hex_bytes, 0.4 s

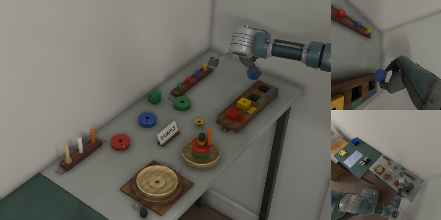R 295 985 1417, 51 86 9, -16 -1 99, 15, tips 15 26 124, 15 68 125, 6 45 62, -10 43 56, -22 41 51. Base. Camera 1077, 1 63 78, 100 -2 0

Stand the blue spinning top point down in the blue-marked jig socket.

7B078E83764B5F65ABFFF800800800800800800800800800800800800800800800800800800
